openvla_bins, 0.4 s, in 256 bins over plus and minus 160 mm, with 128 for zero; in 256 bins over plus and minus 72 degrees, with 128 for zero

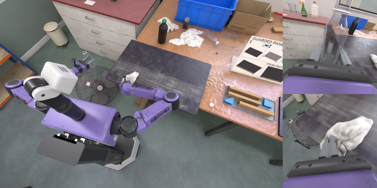R -148 -98 1135, -22 -31 93, 94 -32 11, 3. L -435 -300 1126, 55 -69 47, 83 48 -27, 50. Base. Camera 1823, -4 -44 -90

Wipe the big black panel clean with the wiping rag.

67 104 143 130 127 129 0 128 128 128 128 128 128 119 128 128 128
